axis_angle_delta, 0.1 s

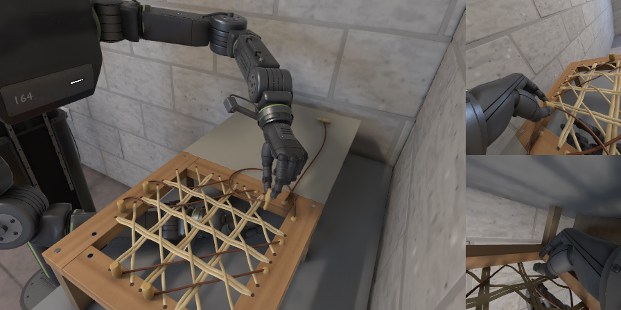R 606 30 856, 70 -12 70, 60 63 -49, 6, tips 13 26 105, 13 53 106, 5 36 62, -8 34 55, -18 33 50. L 618 43 940, 6 -39 -92, -76 58 -30, 2, tips 13 -29 104, 14 -50 105, 5 -38 52, -9 -36 47, -18 -35 43. Base. Camera 731 -315 1261, -39 73 -56, 87 49 3

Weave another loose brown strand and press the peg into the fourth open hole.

right position: 0.0 0.0 0.0; thumb: 0.0 0.0 0.0; index: 0.0 0.0 0.0; middle: 0.0 0.0 0.0; ring: 0.0 0.0 0.0; little: 0.0 0.0 0.0
left position: 0.9 0.2 -2.9; rotation: -0.96 0.21 0.17 6.0; gripper: 0.0; thumb: 0.0 -0.7 -0.2; index: 0.1 0.9 -0.3; middle: 0.0 0.0 0.0; ring: 0.0 0.1 0.0; little: 0.0 0.0 0.0
